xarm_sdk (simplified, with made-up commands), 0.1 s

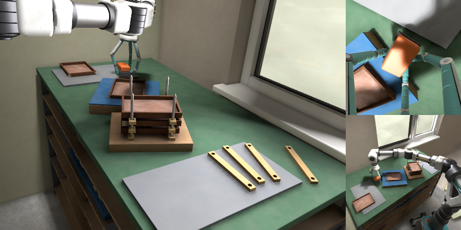R 675 -408 859, -8 3 -100, 46 -88 -6, 40, tips 0 -44 198, 15 13 197, -11 12 196. Base. Camera -606 -572 1290, 90 -4 -44, -1 -100 8
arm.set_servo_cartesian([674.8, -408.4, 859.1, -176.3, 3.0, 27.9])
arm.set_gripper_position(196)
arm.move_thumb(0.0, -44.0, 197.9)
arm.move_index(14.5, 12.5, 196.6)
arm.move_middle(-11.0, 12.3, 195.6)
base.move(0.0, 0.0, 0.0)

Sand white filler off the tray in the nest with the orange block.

arm.set_servo_cartesian([675.4, -408.5, 873.3, -176.3, 3.0, 28.0])
arm.set_gripper_position(123)
arm.move_thumb(0.0, -5.5, 188.7)
arm.move_index(13.3, -10.0, 191.8)
arm.move_middle(-13.9, -8.7, 192.6)
base.move(0.1, 0.1, 0.0)
